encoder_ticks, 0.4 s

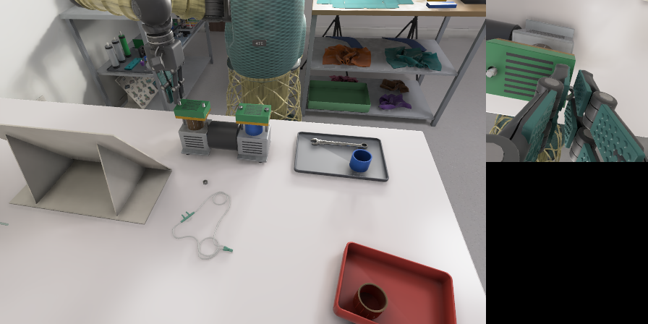R joints 115 45 78 100 108 92 -116, 741 -191 191, 0 0 -100, -18 -98 0, 8. Torso joints 434. Base. Camera 1402 114 603, -69 -13 -71, -13 99 -5
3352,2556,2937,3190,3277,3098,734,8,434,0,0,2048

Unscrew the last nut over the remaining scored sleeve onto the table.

3348,2630,2907,3211,3247,3084,883,0,433,0,0,2048
